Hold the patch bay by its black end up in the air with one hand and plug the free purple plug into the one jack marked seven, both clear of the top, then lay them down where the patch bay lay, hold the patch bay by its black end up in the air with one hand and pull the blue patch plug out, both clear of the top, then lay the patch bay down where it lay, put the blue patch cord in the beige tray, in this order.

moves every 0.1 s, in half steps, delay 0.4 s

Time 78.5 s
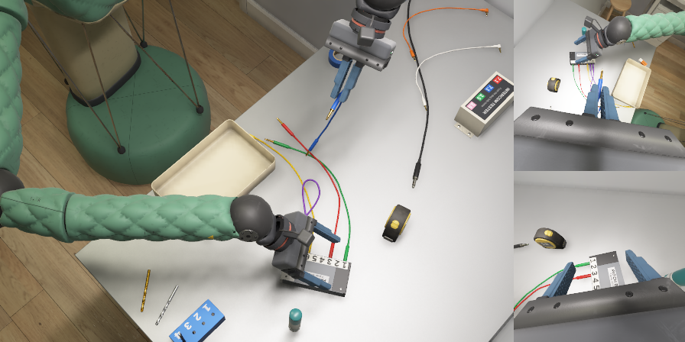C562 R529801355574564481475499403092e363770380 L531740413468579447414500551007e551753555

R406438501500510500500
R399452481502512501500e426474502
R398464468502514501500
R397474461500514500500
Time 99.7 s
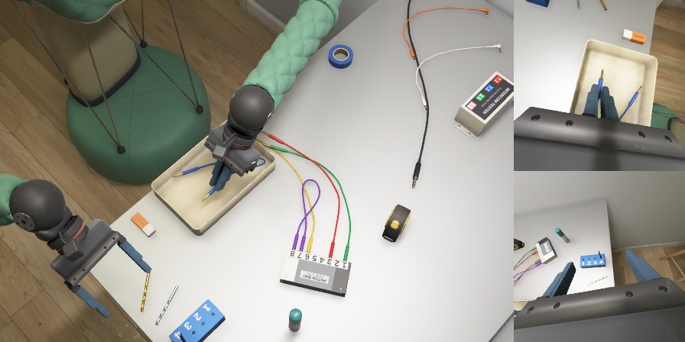C562 R436767329560564452438499422092e284747395 L469810400462584461428500570007e535785538

L498504499e490508489
Le494504491
hold
hold
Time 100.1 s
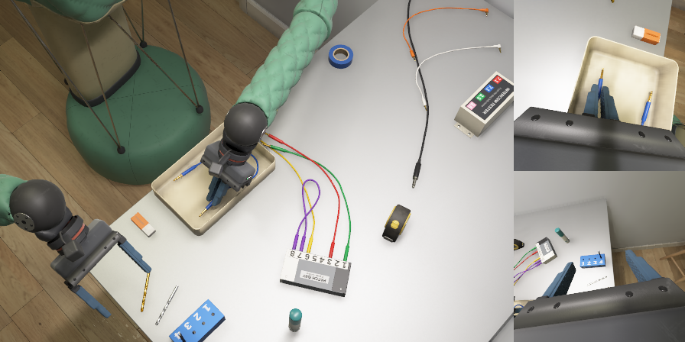C562 R436767329560564452438499422092e284747395 L466819396463584460426500567007e532789536

hold
hold
hold
hold
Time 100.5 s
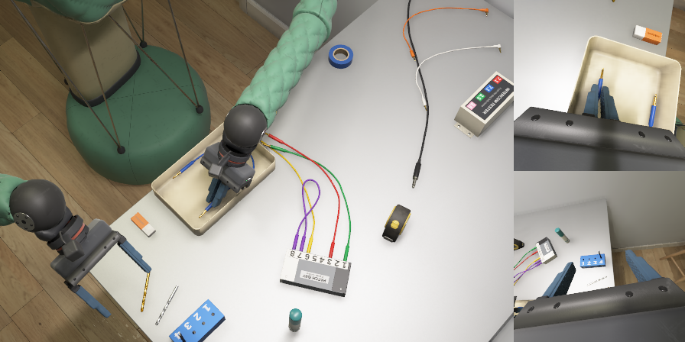C562 R436767329560564452438499422092e284747395 L466819396464584459426500567007e532789535

hold
hold
hold
hold
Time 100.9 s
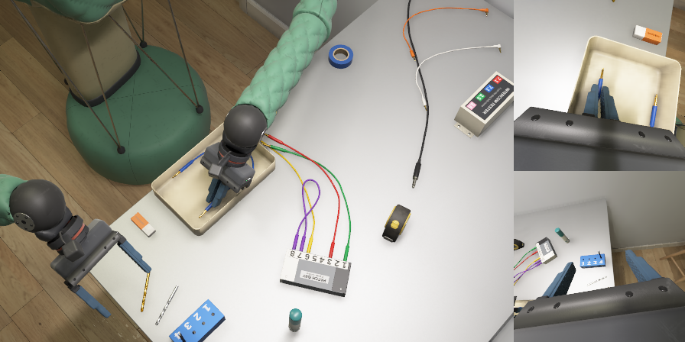C562 R436767329560564452438499422092e284747395 L466819396464584459426500567007e532789535

hold
hold
hold
hold
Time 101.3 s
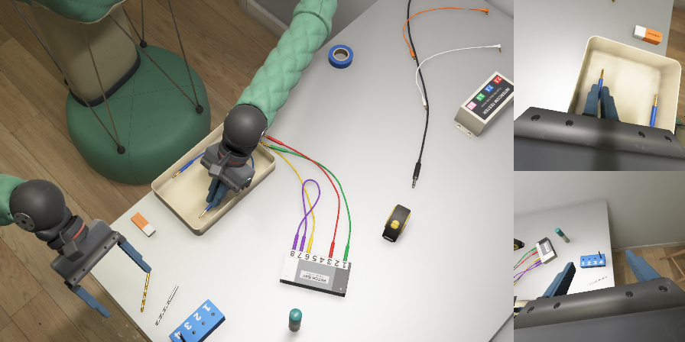C562 R436767329560564452438499422092e284747395 L466819396464584459426500567007e532789535

hold
hold
L499500502
L499502502500500500513
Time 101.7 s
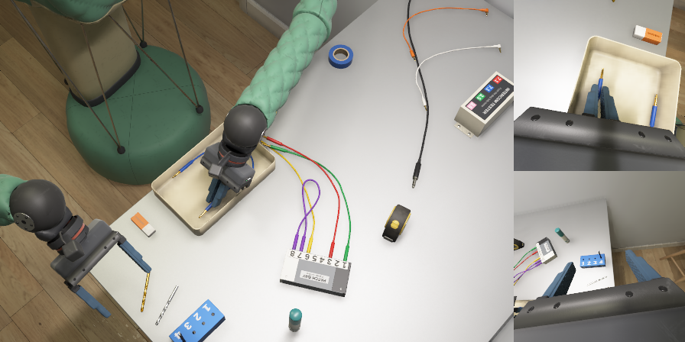C562 R436767329560564452438499422092e284747395 L466819396464584459426500567007e532789535

hold
hold
hold
L501492503
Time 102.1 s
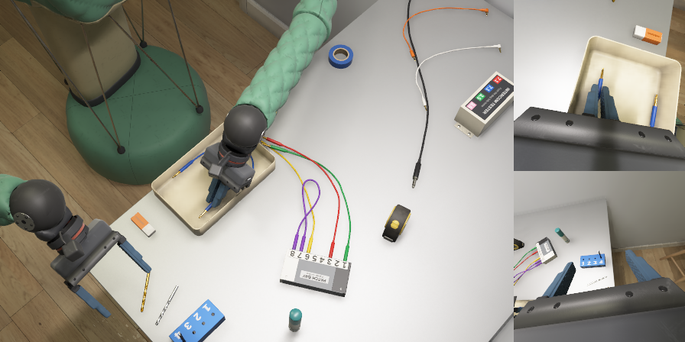C562 R436767329560564452438499422092e284747395 L466819396463584459426500567007e532789535

L501474503
L501450503
L500426504
L503410507e505456484
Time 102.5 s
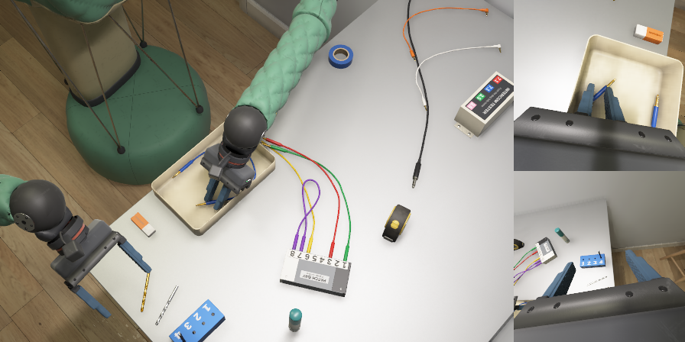C562 R436767329560564452438499422092e284747395 L466820396463584460426500567020e532790535

L512398512500502500500e511448490
L523398521500504500500e514450497
L533404530502506501500e516460508
L544408536501506503500e519462514
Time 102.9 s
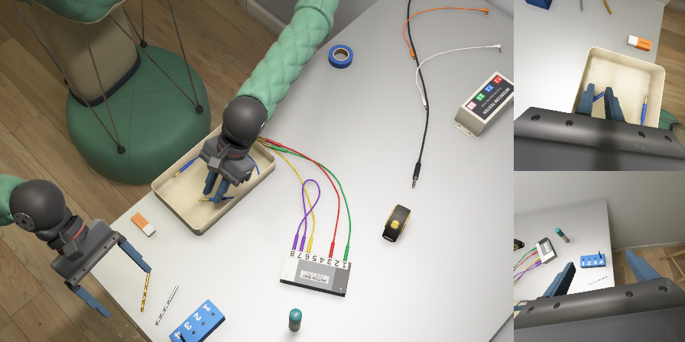C562 R436767329560564452438499422092e284747395 L467809396464584460426500567020e532786534

L549412539499508502500
L551416540500510500500
L546418540500510500500
L541428537500508500500
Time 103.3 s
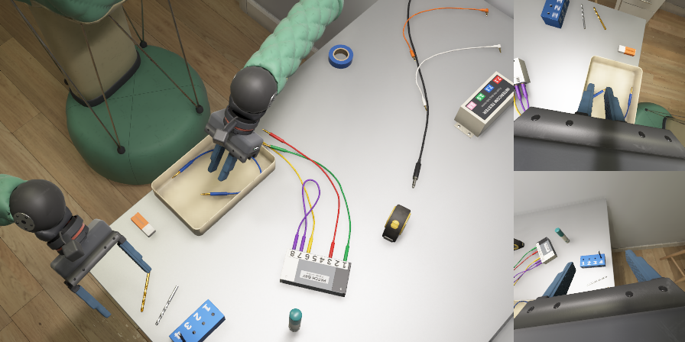C562 R436767329560564452438499422092e284747395 L472788400462584461428500570020e537775535

L533444527
L524460519502504501500
L512476512
hold
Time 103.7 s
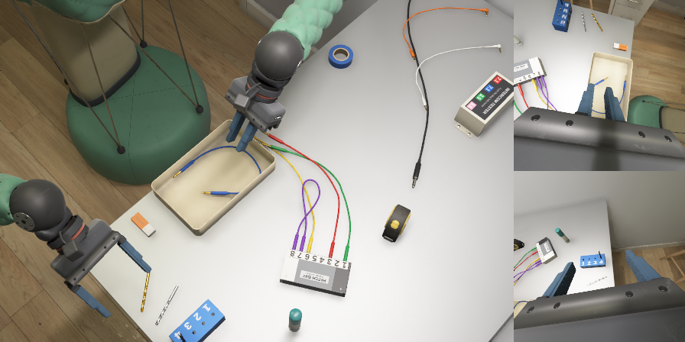C562 R436767329560564452438499422092e284747395 L483772408459584463433500574020e542767541

hold
hold
hold
hold
